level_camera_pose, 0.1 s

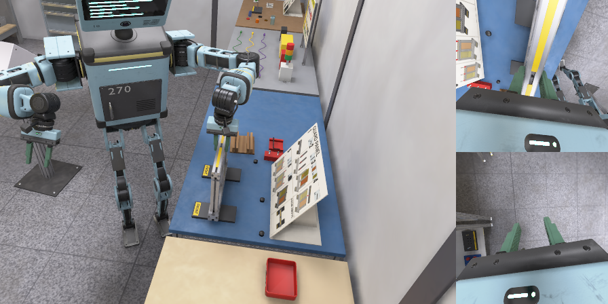R -610 814 906, -18 88 -44, -98 -21 -2, 48. L 25 801 1021, -1 100 -1, -99 0 11, 29. Base. Camera 1043, 4 63 78, 100 -6 0
R348703476482588456402479498048 L506700505499600499401500511029 B500500500

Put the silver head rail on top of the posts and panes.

R348703477482588456402479498048 L506702505500600499401500511000
